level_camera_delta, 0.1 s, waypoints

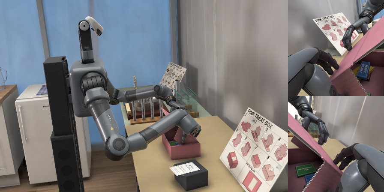R 184 670 1515, -19 86 47, 60 -28 75, 62, tips 17 7 123, 27 88 124, 6 85 124, -16 81 121. L 155 662 1700, -7 88 -47, -78 24 57, 58, tips 17 -9 124, 27 -85 125, 6 -82 125, -15 -78 121. Base. Camera 1562, -2 28 96, 100 6 0

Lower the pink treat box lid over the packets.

R499500500500500500498t501501500i500498500m500499500r500500500 L470457517518479511505t500504500i500497500m500496500r499495500 B501500500
